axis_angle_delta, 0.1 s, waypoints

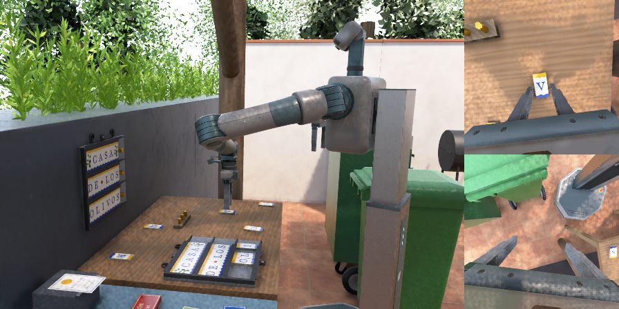R 345 -415 1036, 0 0 -100, 0 100 0, 128. L 515 218 840, 0 0 -100, 42 -91 0, 46. Base. Camera -401 1556 1367, 55 -82 -18, -83 -56 1

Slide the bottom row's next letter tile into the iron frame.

right position: 0.0 0.1 0.0; rotation: -0.74 0.67 -0.01 0.4
left position: 0.1 0.2 -1.3; gripper: 4.7
base: -0.1 0.0 0.0
